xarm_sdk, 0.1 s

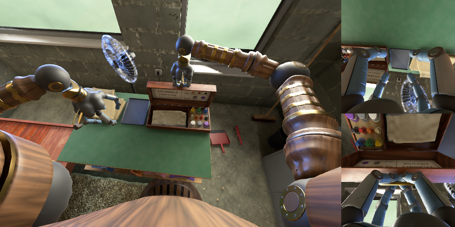R 719 -21 1095, 16 0 -99, 70 70 11, 2, tips 0 -12 175, 9 0 174, 2 9 174, -9 -1 174. L 430 342 1150, 17 -14 -98, -68 70 -21, 90, tips 0 55 179, 55 0 179, 0 -54 179, -55 0 179. Camera 104 5 1708, 53 4 -85, 7 -100 0
right.set_servo_cartesian([718.6, -21.3, 1095.5, 173.6, 6.6, 134.2])
right.set_gripper_position(8)
right.move_thumb(0.0, -12.2, 174.7)
right.move_index(8.8, 0.1, 173.6)
right.move_middle(1.9, 9.2, 173.9)
right.move_ring(-8.7, -1.1, 174.1)
left.set_servo_cartesian([430.4, 341.6, 1149.7, -167.7, 1.4, -135.6])
left.set_gripper_position(390)
left.move_thumb(0.0, 54.9, 179.1)
left.move_index(54.5, -0.3, 179.2)
left.move_middle(0.1, -54.4, 179.0)
left.move_ring(-54.6, 0.1, 179.0)

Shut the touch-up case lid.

right.set_servo_cartesian([703.2, -21.2, 1096.9, 172.1, 7.9, 134.0])
right.set_gripper_position(0)
right.move_thumb(0.0, -4.8, 170.2)
right.move_index(-3.3, 0.0, 166.5)
right.move_middle(0.1, -3.2, 165.6)
right.move_ring(4.4, 0.2, 166.6)
left.set_servo_cartesian([430.0, 341.6, 1150.0, -167.7, 1.4, -135.6])
left.move_thumb(0.0, 55.0, 179.0)
left.move_index(54.3, -0.3, 179.1)
left.move_middle(0.1, -54.6, 178.9)
left.move_ring(-55.1, 0.1, 179.0)
